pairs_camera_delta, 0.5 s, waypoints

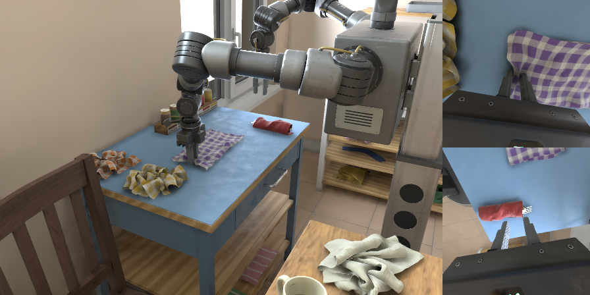R 159 -229 1565, 1 90 43, -87 -21 45, 30. L -99 41 1348, 3 88 47, 49 -42 76, 18. Base. Camera 1385, -1 -90 -43

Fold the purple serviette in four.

R: position x=+0 y=+0 z=+1 | L: position x=+2 y=+0 z=+5 rotation rx=+0.0 ry=+0.2 rz=-0.4 grip=-12 | base forward=+0 left=+0 turn_left=+0.0
